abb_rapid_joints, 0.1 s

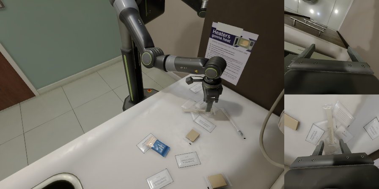R joints 44 23 59 24 -100 -30, 650 -346 59, 6 5 -100, -48 88 2, 52. L joints 40 33 65 29 -108 -4, 607 429 90, 0 0 -100, 0 100 0, 110. Torso joints 831. Camera 724 -884 616, -47 54 -70, 80 59 -8
T_ROB_R: MoveAbsJ [43.9,23.0,58.5,24.4,-100.0,-29.5], vmax, fine, tool0;
T_ROB_R: g_MoveTo 52.4;
T_ROB_L: MoveAbsJ [40.3,32.8,65.1,29.5,-107.6,-3.6], vmax, fine, tool0;
T_ROB_L: g_MoveTo 110.0;
Set_torso [831.0];

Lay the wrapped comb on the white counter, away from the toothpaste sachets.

T_ROB_R: MoveAbsJ [44.0,23.1,58.1,24.4,-99.7,-29.7], vmax, fine, tool0;
